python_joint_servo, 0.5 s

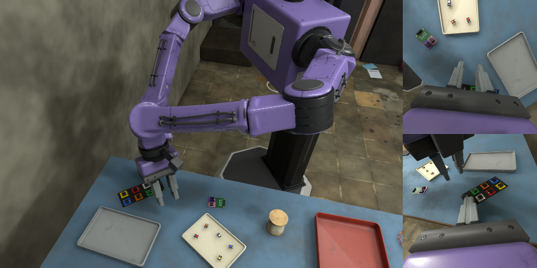R joints 96 -16 46 55 47 -17 79, 571 262 19, 24 84 -48, 96 -27 0, 0. L joints 106 47 62 83 54 108 100, 563 364 45, -5 34 -94, 98 19 1, 30. Torso joints 655. Camera 626 795 675, -24 -68 -69, -94 33 1
right.servo_j([1.680, -0.271, 0.800, 0.958, 0.814, -0.299, 1.378])
right.gripper.move(0.000)
left.servo_j([1.853, 0.820, 1.079, 1.447, 0.939, 1.886, 1.741])
left.gripper.move(0.030)
torso.move(0.655)

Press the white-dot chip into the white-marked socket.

right.servo_j([1.678, -0.281, 0.784, 0.947, 0.814, -0.306, 1.395])
left.servo_j([2.029, 1.206, 0.947, 1.682, 0.807, 1.939, 1.644])
